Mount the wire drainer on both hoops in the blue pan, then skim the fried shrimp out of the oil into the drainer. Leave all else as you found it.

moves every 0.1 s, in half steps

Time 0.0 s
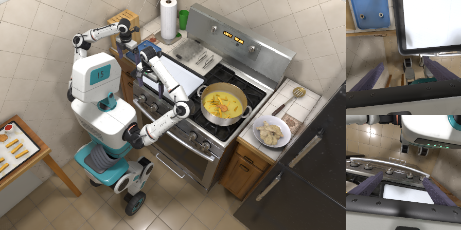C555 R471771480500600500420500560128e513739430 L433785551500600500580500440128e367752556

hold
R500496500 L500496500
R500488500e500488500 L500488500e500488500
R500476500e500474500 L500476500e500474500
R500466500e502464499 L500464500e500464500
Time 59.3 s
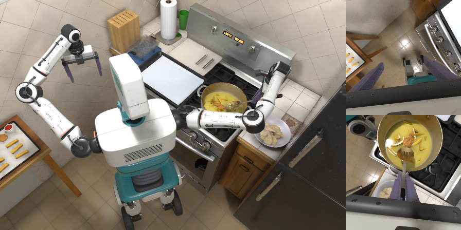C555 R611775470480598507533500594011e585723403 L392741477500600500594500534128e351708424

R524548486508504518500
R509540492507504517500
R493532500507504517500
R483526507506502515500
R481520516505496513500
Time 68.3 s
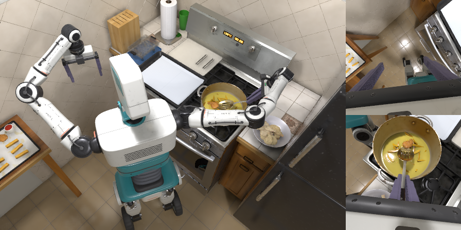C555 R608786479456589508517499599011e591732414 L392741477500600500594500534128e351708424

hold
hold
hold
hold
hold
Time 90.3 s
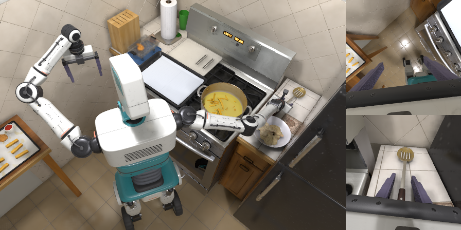C555 R688825508562557553565500424050e593765423 L392741477500600500594500534128e351708424

R499494498
R496462498
R495428496
R491408492
R486404487e499470459
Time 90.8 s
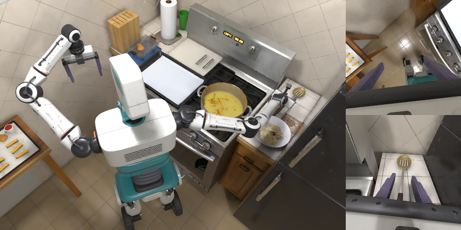C555 R686812507562557553565500424050e593759418 L392741477500600500594500534128e351708424

R482402485e497474460
R482408485e496476465
R488442491e498484480
R496482498e499498494
R501500502
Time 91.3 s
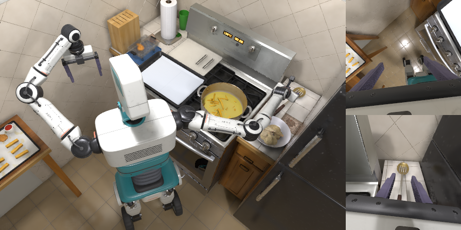C555 R683793504562557553565500424050e592754411 L392741477500600500594500534128e351708424

hold
hold
hold
hold
hold
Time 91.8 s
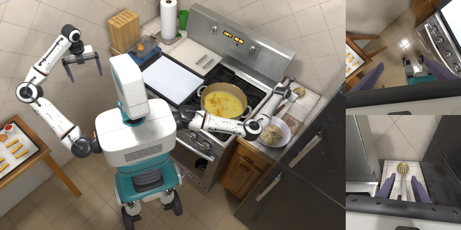C555 R683794504562557553565500424050e592754411 L392741477500600500594500534128e351708424

hold
hold
hold
hold
hold
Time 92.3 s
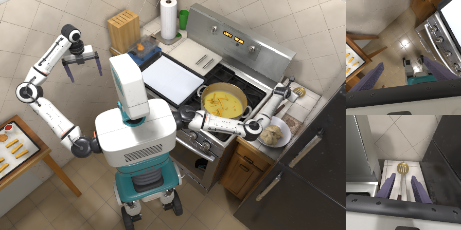C555 R683794504562557553565500424050e592754411 L392741477500600500594500534128e351708424

hold
hold
hold
hold
hold
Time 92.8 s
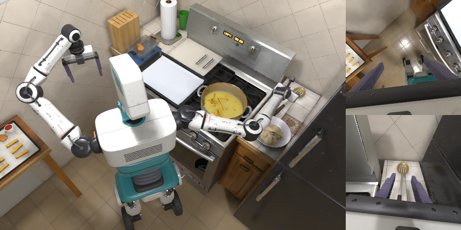C555 R683794504562557553565500424050e592754411 L392741477500600500594500534128e351708424

done
